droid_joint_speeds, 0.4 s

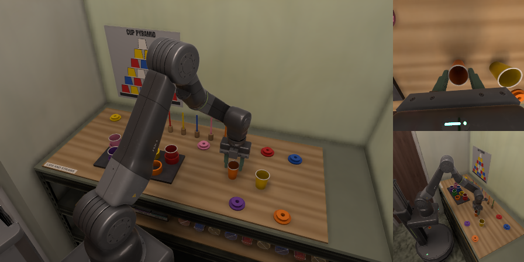R joints 4 47 84 0 49 -21, 573 -104 68, 0 0 -100, 29 -96 0, 47. Torso joints 475. Base. Camera -145 -439 826, 65 47 -60, 58 -82 -1

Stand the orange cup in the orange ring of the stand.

[-0.10, -0.19, 0.09, 0.00, 0.11, 0.10, 0.60, 0.000, 0.000, 0.000, 0.000]
